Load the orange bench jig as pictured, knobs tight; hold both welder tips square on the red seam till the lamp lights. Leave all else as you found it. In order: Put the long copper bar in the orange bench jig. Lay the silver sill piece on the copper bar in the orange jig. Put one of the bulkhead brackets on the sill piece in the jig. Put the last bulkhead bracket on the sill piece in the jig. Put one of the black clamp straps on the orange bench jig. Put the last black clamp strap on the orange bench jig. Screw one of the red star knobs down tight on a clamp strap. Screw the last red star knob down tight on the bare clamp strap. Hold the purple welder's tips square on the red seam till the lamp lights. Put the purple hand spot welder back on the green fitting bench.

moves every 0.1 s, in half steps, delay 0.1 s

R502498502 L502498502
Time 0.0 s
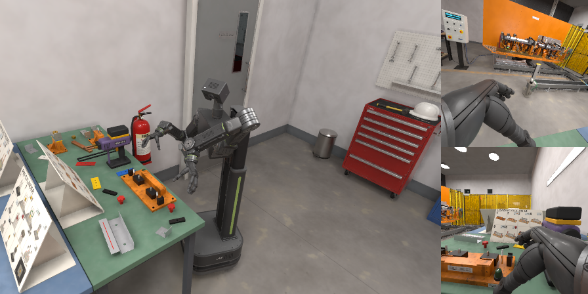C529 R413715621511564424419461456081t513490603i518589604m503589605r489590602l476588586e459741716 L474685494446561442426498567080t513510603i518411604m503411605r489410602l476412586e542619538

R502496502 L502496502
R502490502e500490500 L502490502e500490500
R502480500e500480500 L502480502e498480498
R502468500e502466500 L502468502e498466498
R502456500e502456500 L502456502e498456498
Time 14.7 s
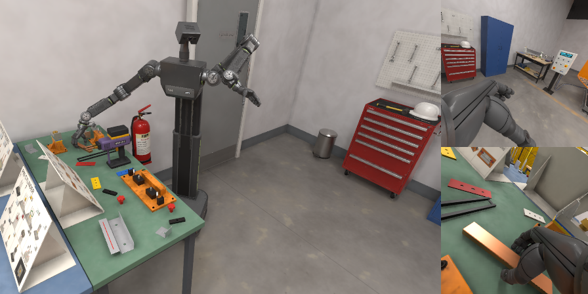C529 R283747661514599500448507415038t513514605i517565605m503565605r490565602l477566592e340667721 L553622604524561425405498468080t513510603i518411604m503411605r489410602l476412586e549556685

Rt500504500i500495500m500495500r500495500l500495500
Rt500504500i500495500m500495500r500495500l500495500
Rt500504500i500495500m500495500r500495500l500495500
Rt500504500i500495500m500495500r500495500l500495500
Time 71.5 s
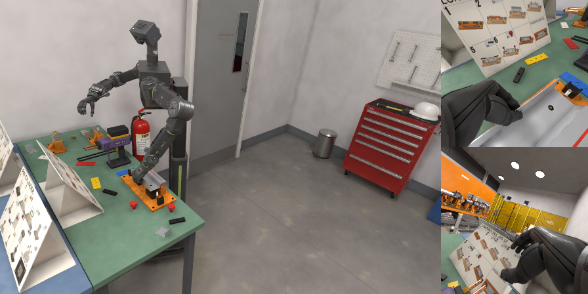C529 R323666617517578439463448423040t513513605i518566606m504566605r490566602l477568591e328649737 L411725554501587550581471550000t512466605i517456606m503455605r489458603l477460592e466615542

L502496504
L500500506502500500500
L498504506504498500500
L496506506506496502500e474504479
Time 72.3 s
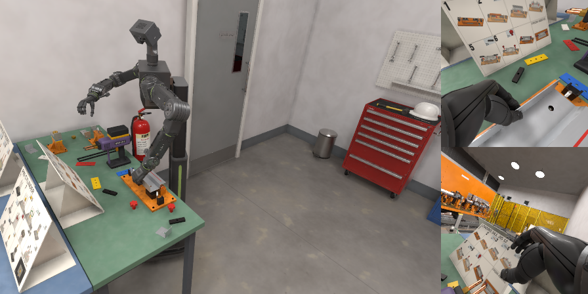C529 R323666617517578439463448423040t513513605i518566606m504566605r490566602l477568591e329648737 L410727555498585552581470551000t512467605i517456606m504455605r489458603l477460592e460616538

L500512504
L500512502
L500512502
L500510504
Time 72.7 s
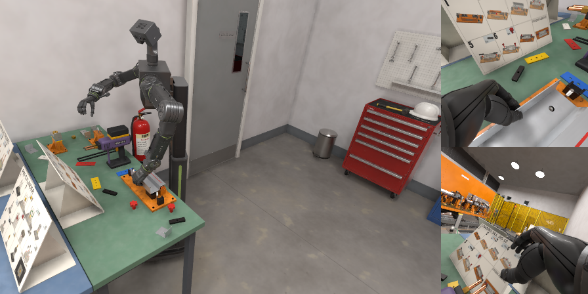C529 R323666617516578439463448423040t513513605i518566606m504566605r490566602l477568591e329648737 L410730554498585553581471551000t512467605i517456606m504456604r490458603l477460592e454616534

L502512504
L502510504
L502510504
L500510502
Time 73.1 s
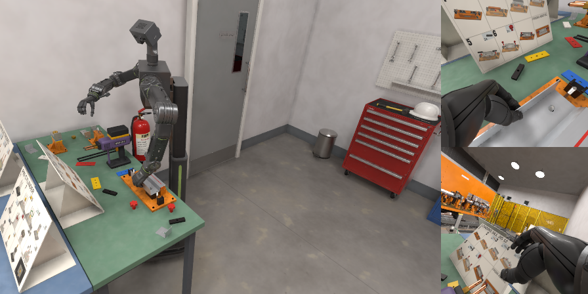C529 R323666618516578439463448423040t513513605i518566606m504566605r490566602l477568591e329648737 L410732555498585553581471551000t512467605i517456606m504456604r490458603l477460592e449618532

L500512504
L500508504
L502494502500500500500
L502494504i500510496r501505497
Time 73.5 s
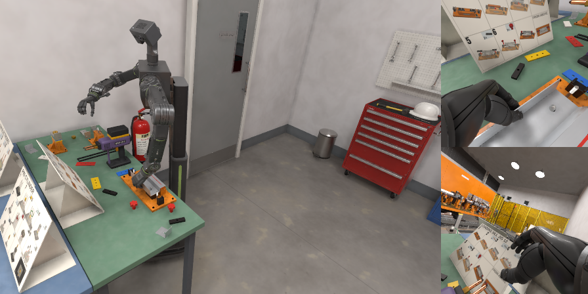C529 R323666618517578439463448423040t513513605i518566606m504566605r490566602l477568591e329648737 L410733554497585553581471551000t512467605i517457606m504456604r490459602l477460592e447619531

hold
hold
hold
L502496504500500498500
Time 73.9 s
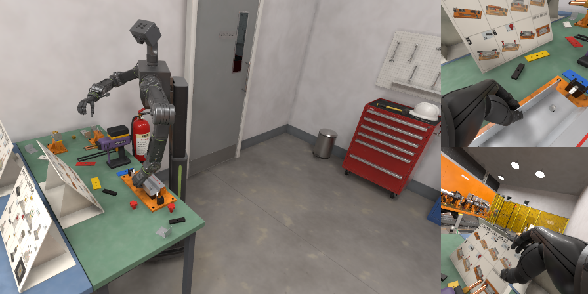C529 R324666617516578439463448423040t513513605i518566606m504566605r490566602l477568591e329648737 L410733554497585552581471551000t512467605i517457606m504456604r490458602l477460592e447618532

L502498504t502486495i500508497r500503498
Lt500495499i500503499m500501500r500501499
Lt500501500i500499500m500499500r501500500l500499500
L500498504t500501500r500499500l500498500
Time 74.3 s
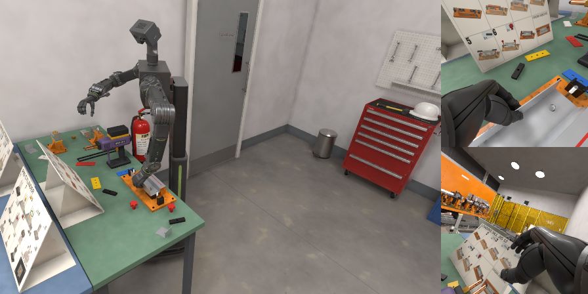C529 R323666618516578439463448423040t513513605i518566606m504566605r490566602l477568591e329648737 L410733555498585552581471551001t512469605i518456606m504456605r489457602l477460592e448618532

L500500504t500501499i500498500m500498500r500498500l500497500
Lt500501500i500498500m500497500r500498500l500497500
Lt500504499i500492500m500494500r500496500l499493500
Lt500508499i500490499m500491500r500491500l499488500
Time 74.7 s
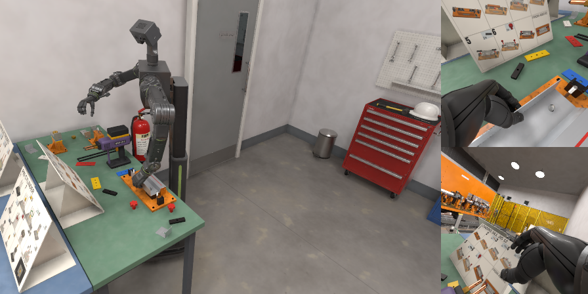C529 R323666618517578439463448423040t513513605i518566606m504566605r490566602l477568591e329648737 L410733555498585553580470551008t512472605i517451606m504451604r490454602l477454592e447618532

L502498502t500506499i500492499m500494500r500491500l500490500
Lt500503500i500496500m500496501r500492500
Li500499500r500496500l501496500
hold
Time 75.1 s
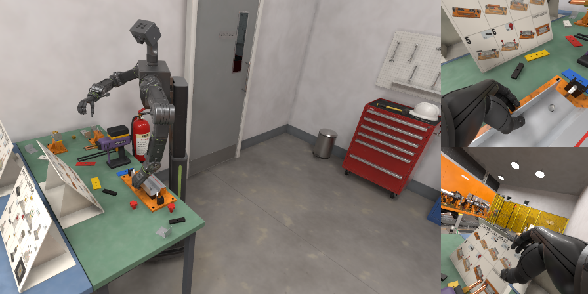C529 R323666618517578439463448423040t513513605i518566606m504566605r490566602l477568591e329648737 L410733555498585553580470551018t512476605i517445605m504445605r490445602l477444592e447618532

L502494502m499500500
Re500500500 L500474502e520478506
Re500500500 L500450502e536458515
L502426496496496502500e549438525
L502414484490492506500e553424531
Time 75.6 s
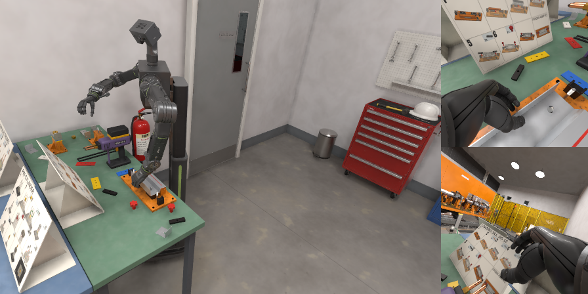C529 R323666617517578439463448423040t513513605i518566606m504566605r490566602l477568591e329648737 L410728555498585552580470551018t512476605i517445605m503446605r490445602l477444592e453613534

L503408464480482516500e553420537
L501408444469474523500e549426541
L499410430463468527500e551436547
L500414426461466529500
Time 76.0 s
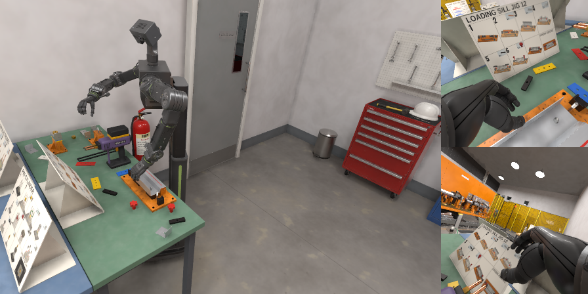C529 R323666618517578439463448423040t513513605i518566606m504566605r490566602l477568591e329648737 L410710545482591537575488565018t512476605i517445605m503446605r490445602l477444592e462599541

L500420428461466527500
L501426434463468527500
L501442450472474521500
L501458464480480516500
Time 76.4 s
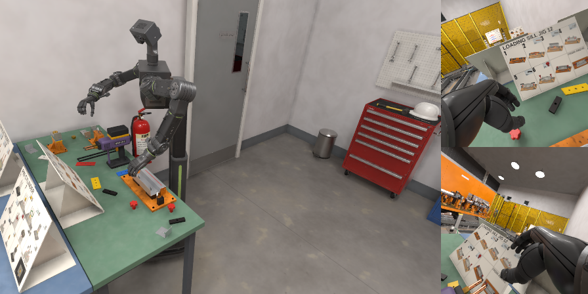C529 R323666618517578439463448423040t513513605i518566606m504566605r490566602l477568591e329648737 L409699534466593515563511577018t512476605i517445605m503446605r490445602l477444592e468593548

L500476480488488510500
hold
hold
hold
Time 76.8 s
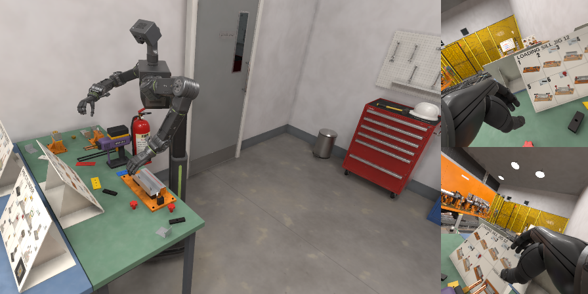C529 R323666618517578439463448423040t513513605i518566606m504566605r490566602l477568591e329648737 L409695530460591506557520580018t512476605i517445605m503446605r490445602l477444592e470593550

hold
hold
hold
L502500504
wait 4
B500499506
B501497515
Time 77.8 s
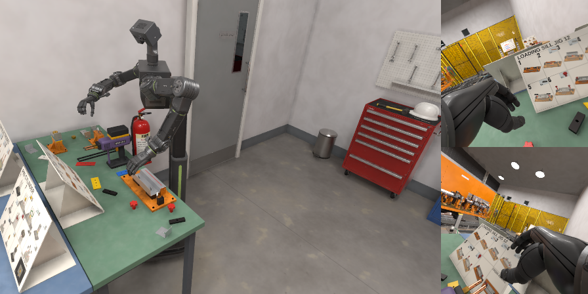C529 R323666617517578439464448423040t513513605i518566606m504566605r490566602l477568591e328648736 L409695530460591506557520580018t512476605i517445605m503446605r490445602l477444592e470593550

B502495527
B502493538
B502491548
L502498504 B503490557
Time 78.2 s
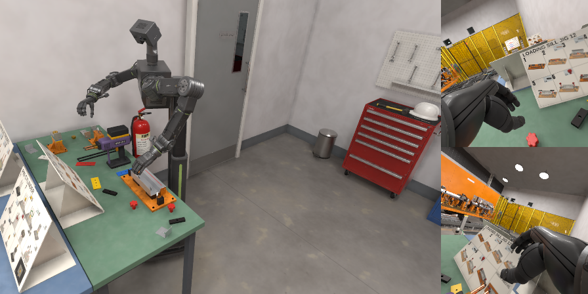C529 R327666610523578441472448420040t513513605i518566606m504566605r490566602l477568591e319648729 L421695532459591501548520586018t512476605i517445605m503446605r490445602l477444592e479593558

B504488565
B504487572
B505486577
B505486580
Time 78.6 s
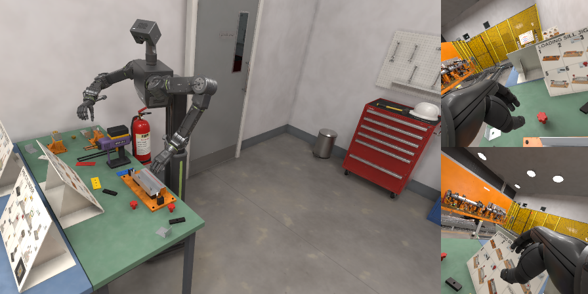C529 R334666598533578446487448416040t513513605i518566606m504566605r490566602l477568591e304648711 L441695538460591494532520593018t512476605i517445605m503446605r490445602l477444592e495593576

B505485581
B505485581
B505486580
B505487577
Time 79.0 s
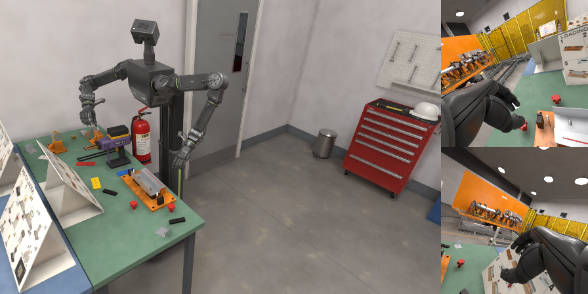C529 R349666583546578457509448415040t513513605i518566606m504566605r490566602l477568591e291648687 L467695553463591484507520598018t512476605i517445605m503446605r490445602l477444592e509593601

B504487572
B504488565
B503490557
B503491548
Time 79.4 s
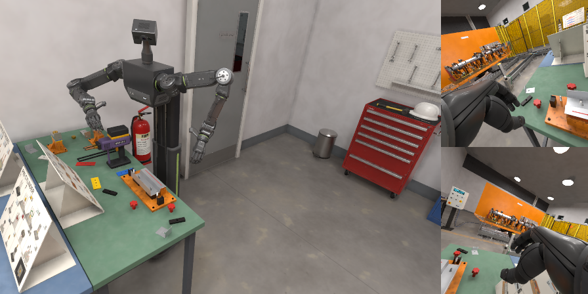C529 R362666574553578467525448419040t513513605i518566606m504566605r490566602l477568591e285648665 L484695568467591477488520597018t512476605i517445605m503446605r490445602l477444592e515593623

B502493538
B501495528
B500497516
hold
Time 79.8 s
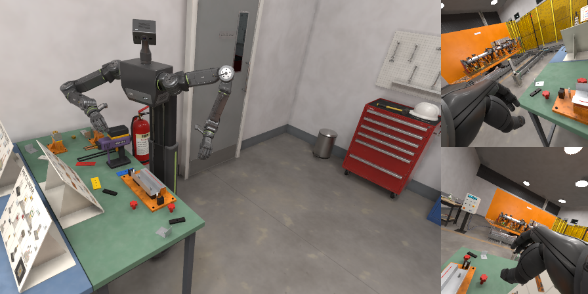C529 R367666572556578471532448421040t513513605i518566606m504566605r490566602l477568591e283648656 L490695575469591474479520596018t512476605i517445605m503446605r490445602l477444592e517593634

hold
hold
hold
Rt500498500i500502500m500501500
Rt499492501i500509501m500506501r500491497l501497500
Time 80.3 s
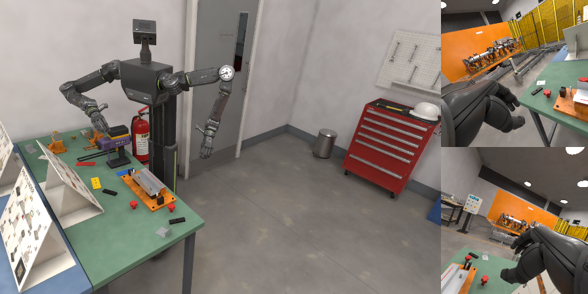C529 R368666571556578471532448421040t513513605i518566606m504566605r490566602l477568591e283648656 L490695576469591474479520596018t512476605i517445605m503446605r490445602l477444592e517593634

Rt500483500i501517500m500514501r501475485l503482496
Rt500479499i502519499m501520500r502470468l506466480
Rt500483498m502518499r502478459l504469466
Ri501508498r501490471l503483466
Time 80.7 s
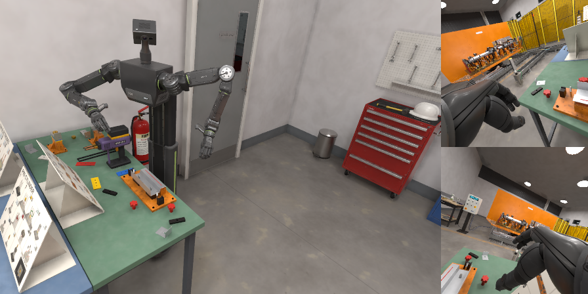C529 R368666572556578471532448421079t513493604i520586605m505585606r491535572l482536574e283648656 L490695576469591474479520596018t512476605i517445605m503446605r490445602l477444592e517593634

Rm501505499l500496478
Rr500500498l500501490
Rr500500498
Rl500501498
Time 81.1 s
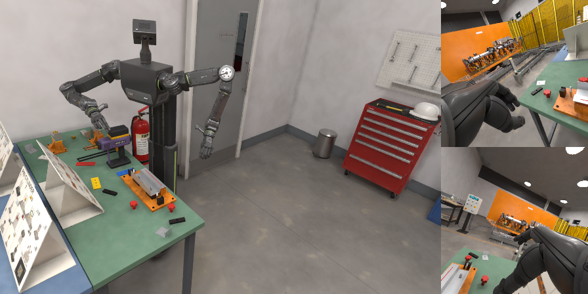C529 R368666572556578471532448421081t512489603i520588605m506590605r491533557l482533551e283648656 L490695576469591474479520596018t512476605i517445605m503446605r490445602l477444592e517593634

hold
Rr500500498
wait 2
Rr500501499
hold
R494500504500502500500t500502501i500499500m500498500
R472504509500508500500
R444508515500516500500t500506501i500497500m500497500
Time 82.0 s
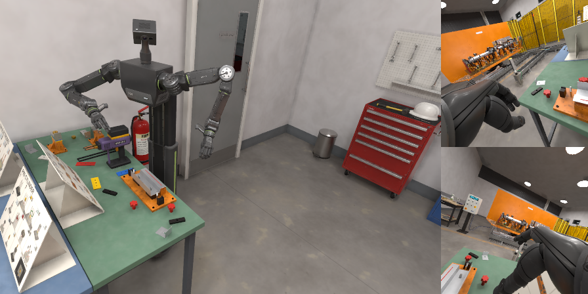C529 R367666572556578471532448421081t512490603i520586605m506589605r492534555l482533550e283649657 L490695576469591474479520596018t512476605i517445605m503446605r490445602l477444592e517593634

R412514522502526498500i500498500m500495500
R387516528502534498500t500508502i500501500m500497501l501500499
R373520531502538498500t500503500i500503499m500497500l501500500
R367522533502540498500t500505500i500499498m500494500
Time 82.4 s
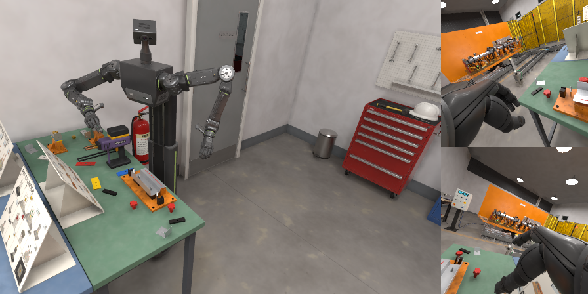C529 R352668574551578463518448416074t512497605i520581607m506585605r492534555l482533550e279648672 L490695576469591474479520596018t512476605i517445605m503446605r490445602l477444592e517593634

R367522531502540498500t500507500i500494499m500489500
R369522529502540498500t500505500m500488500
R369522529502542498500t500508500i501492499m500490500
R369522529504542498500i500490500
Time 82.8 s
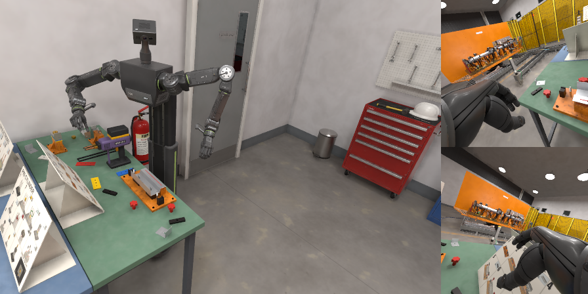C529 R329672579543577453498449414059t513503605i519576606m505573605r492534555l482533550e279646689 L490695576469591474479520596018t512476605i517445605m503446605r490445602l477444592e517593634

R367522529504542498500t500510500i500489500m500495500
R367524529504542498500t500510500i500494500m500495500
R369528533504544498500t500509500i500495500m500495500
R373530537504546498500t500508500i500495500m500495500
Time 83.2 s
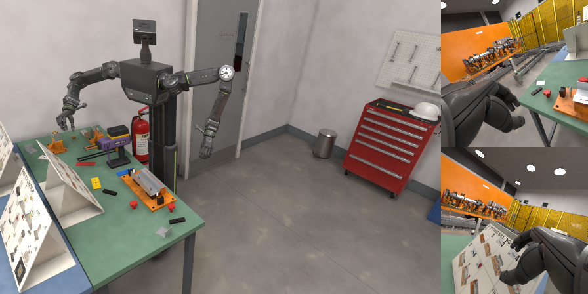C529 R306676584531578446476452416040t513514605i520565605m505567605r492534555l482533550e280643700 L490695576469591474479520596018t512476605i517445605m503446605r490445602l477444592e517593634

R375536543506548496500t500504500i500495500m500495500
R379540547508550492500t500504500i500494500m500495500e521510544
R385546554508552490500t500504500i500495500m500495500e525516541
R391552560510556488500i500496500m500495500
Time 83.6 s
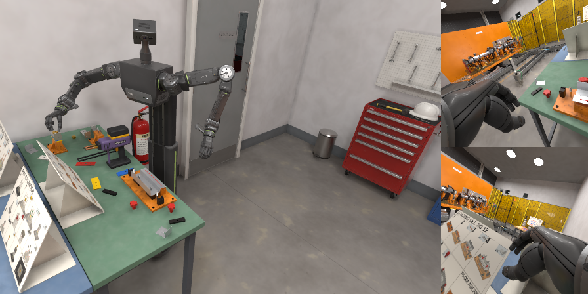C529 R284682591519580442452456424028t513520605i520559606m505561605r492534555l482533550e283644708 L490695576469591474479520596018t512476605i517445605m503446605r490445602l477444592e516593634

R399556564512558486500t500507498i500497499m500497499l500500499
R409558568512558482500t500501500i500499500m500498500
R417558568512560482500m500499500
R423560568514560482500
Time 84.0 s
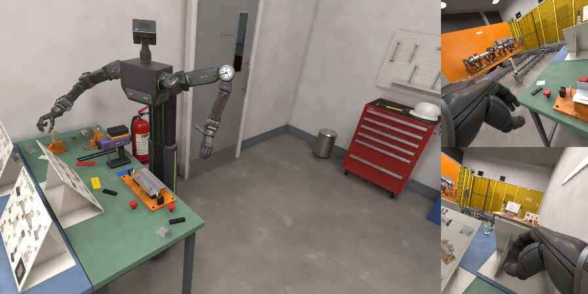C529 R267692601507582443426466442020t513524604i520556605m505557605r492534555l482533550e289650713 L490695576469591474479520596018t512476605i517445605m503446605r490445602l477444592e517593634

R425558566514560482500t500499500e526534507
R425558564514558480500l500500501
R425558564514558480500
R427558564514558480500
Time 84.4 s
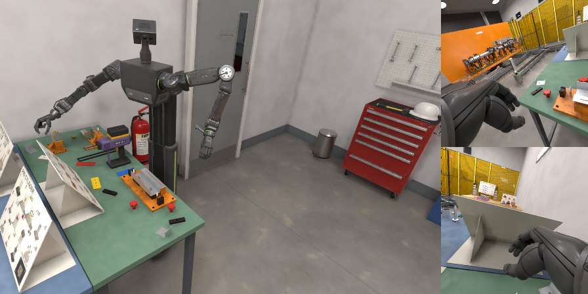C529 R253701613498586449407480469021t512523605i520556606m505556605r492534555l482533550e293655714 L490695576469591474479520596018t512476605i517445605m503446605r490445602l477444592e517593634

R427556564514558482500
R427556564514558482500
R427556564514558482500e503528466
R427558564514558480500e499526460
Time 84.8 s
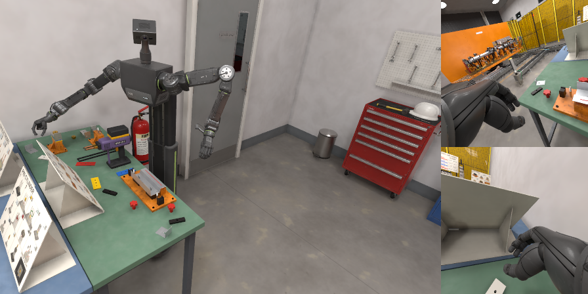C529 R240711624492590458400492500021t512522605i520556606m505556605r492534555l482533550e294660711 L490695576469591474479520596018t512476605i517445605m503446605r490445602l477444592e517593634

R423560566514558480500e495524452
R423560566514558480500e493526444
R425558564514556482500
R431554559512550484500
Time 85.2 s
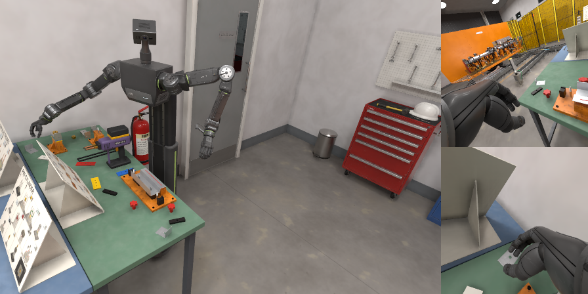C529 R226721635491594469406502533021t512522605i520556606m505556605r492534555l482533550e293664702 L490695576469591474479520596018t512476605i517445605m503446605r490445602l477444592e517593634

R447544547510538488500
R463532535506528492500
R482518520504516496500
hold
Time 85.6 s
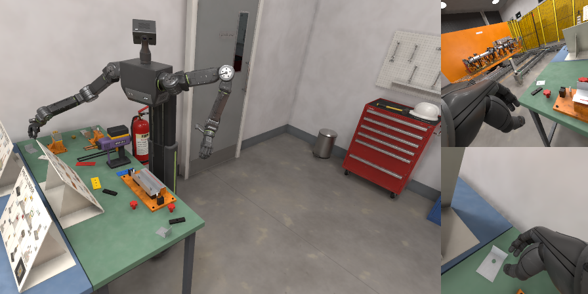C529 R217729644491597476416506554021t512522605i520556606m505556605r492534555l482533550e292666694 L490695576469591474479520596018t512476605i517445605m503446605r490445602l477444592e516593634

R500502502
hold
hold
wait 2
R500500500
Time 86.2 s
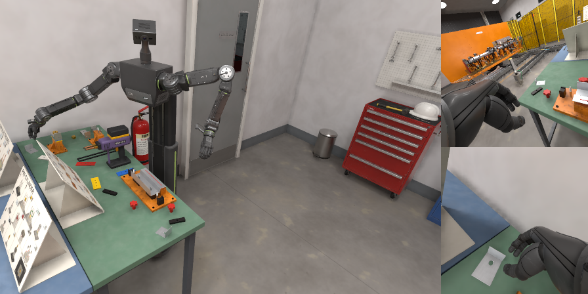C529 R217729644491597476417506555021t512522605i520556606m505556605r492534555l482533550e292666693 L490695576469591474479520596018t512476605i517445605m503446605r490445602l477444592e516593634

R500500498
hold
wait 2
R482516494500496500500
R462534487500492500500
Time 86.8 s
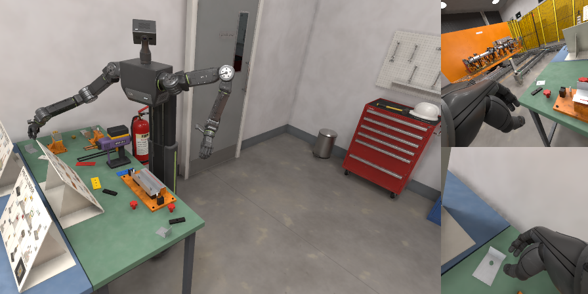C529 R216729644491597476416506555021t512522605i520556606m505556605r492534555l482533550e292666692 L490695576469591474479520596018t512476605i517445605m503446605r490445602l477444592e516593634

R450552483500490500500
R454560483500490500500
R470558487
R486548494
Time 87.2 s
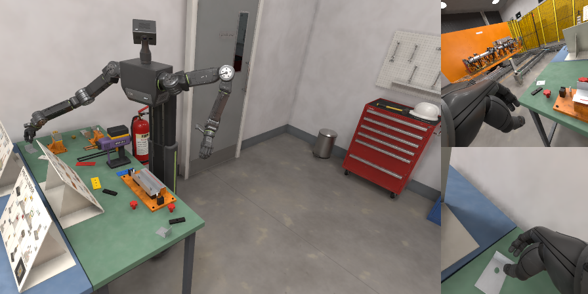C529 R208740641494597476413507550021t512522605i520556606m505556605r492534555l482533550e290666677 L490695576469591474479520596018t512476605i517445605m503446605r490445602l477444592e516593634

R496530498
R500514502
hold
hold
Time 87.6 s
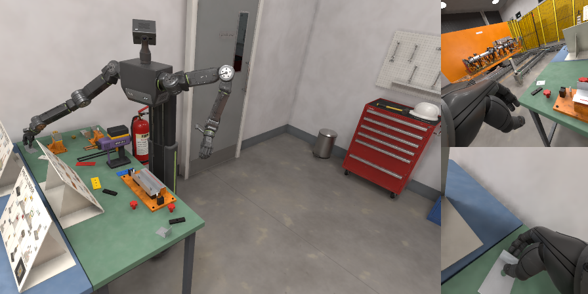C529 R208744640493597476413506549021t512522605i520556606m505556605r492534555l482533550e290665671 L490695576469591474479520596018t512476605i517445605m503446605r490445602l477444592e516593634

hold
Rt500503500i500497500m500497500
Rt500505500i500494500m500495500
Rt500505500m500495500
Rt500505500i500494500m500495500
